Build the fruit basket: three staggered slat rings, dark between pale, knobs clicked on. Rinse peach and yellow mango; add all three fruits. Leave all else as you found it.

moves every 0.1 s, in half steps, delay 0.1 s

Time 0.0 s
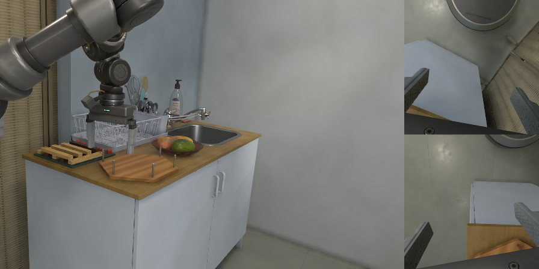C514 R443568465500600500403500523110e465473413 L344569481500600500403500522110e293475508

hold
R500496500 L500496500
R500486500e500486500 L500486500e500486500
R500472500e500472500 L500472500e500472500
R498458500e500458502 L498460500e500460500
R498450500e498454498 L498450500e498454500
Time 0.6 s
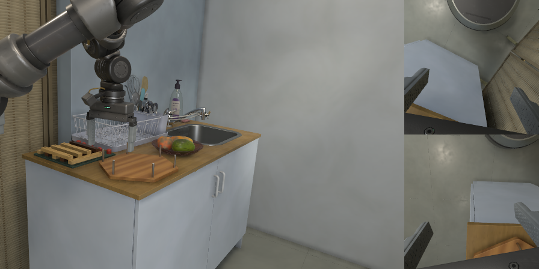C514 R443564466500600500403500523110e465468413 L344565481500600500403500522110e293470508

R498442500e496448496 L498442500e494448498
R500446500e498450496 L500446500e498448498
R500452500e500454500 L500454500e500452500
R500456500e500456502 L500456500e502456500
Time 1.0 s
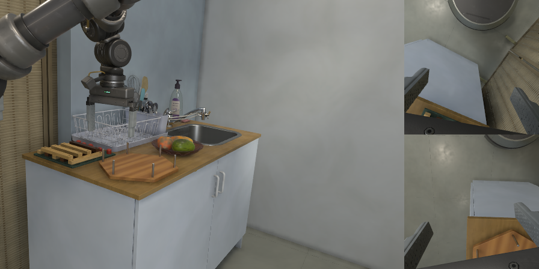C514 R443554466500600500403500523110e465458412 L343555481500600500403500522110e292460508

R500456500e500456500 L500456500e500456500
R500456500e500454500 L500454500e500454500
R498456498e500454500 L498456500e500454500
R498454500e500454500 L498456498e502456500
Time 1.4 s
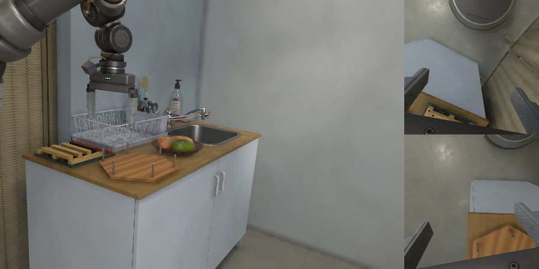C514 R443546466500600500403500523110e465452412 L344547481500600500403500522110e292453508

R500454500e500456500 L500456500e500456500
R500454500e500456500 L500454500e500456500
R500458500e500456500 L500456500e500456500
R500458500e500458502 L500458500e502458500
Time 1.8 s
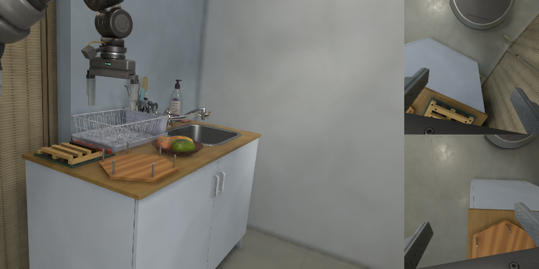C514 R443536465500600500403500523110e465440412 L344537481500600500403500522110e292442508

R500462500e502460504 L500464500e504460502
R500472500e506466506 L500472500e506468504
R500486500 Le504482504
R500496500 L500496500
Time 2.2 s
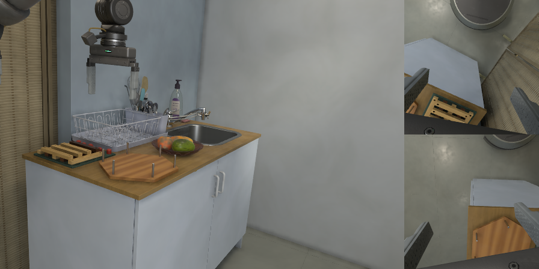C514 R443529465500600500403500523110e465434413 L344530481500600500403500522110e293436508

hold
hold
hold
L498498500
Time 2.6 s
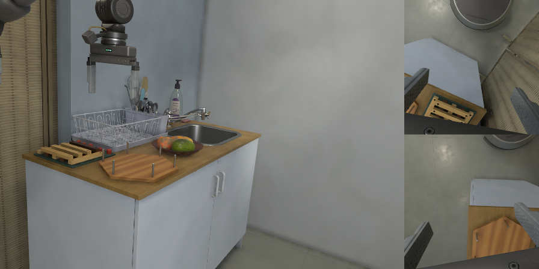C514 R443529465500600500403500523110e465434413 L344530481500600500403500522110e293436508

B500500499
B501500494
B502500486
B503500476
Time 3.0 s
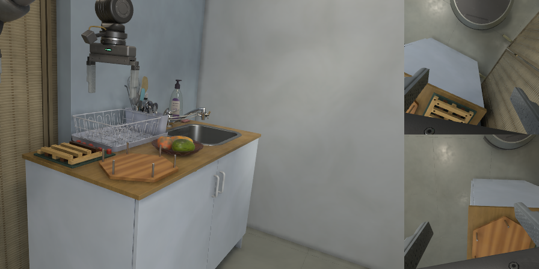C514 R444529465500600500403500523110e465434412 L344530481500600500403500523110e293436508

B505500468
R502500496 B506500459
B507500451
L502500500 B508500444
